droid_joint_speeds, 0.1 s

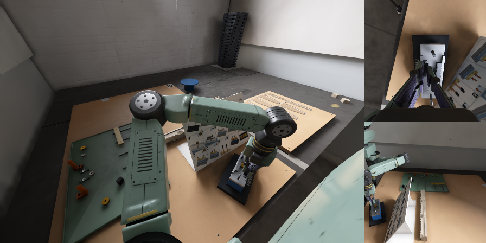R joints 15 109 84 117 71 86 -64, 327 -411 115, 0 -1 -100, 93 37 0, 6. Torso joints 607. Base. Camera 230 -45 577, 67 -41 -62, -52 -86 0

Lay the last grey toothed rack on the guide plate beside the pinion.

[-0.01, -0.02, 0.03, 0.01, 0.03, -0.02, 0.00, 1.00, 0.000, 0.000, 0.000, 0.00]
